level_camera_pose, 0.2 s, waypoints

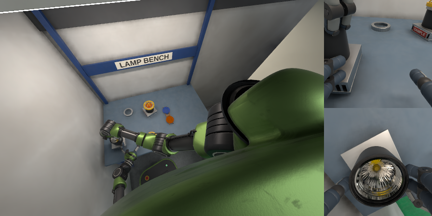R -369 843 247, 9 100 -2, 99 -9 -12, 75, tips 0 -45 145, 12 46 147, -12 47 147. L -258 898 222, -26 33 91, 96 3 26, 94, tips 0 56 146, 12 -55 147, -12 -55 147. Base. Camera 953, 0 85 53, 100 0 0
R408711312509600498599491488075t500500500i500500500m500500500 L435725305474533591596503526094t500500500i500500500m500500500 B500500500

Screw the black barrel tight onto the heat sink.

R408711312508600499599492491077t500498500i500503500m500503500 L436726305476534591597500526092m500506501
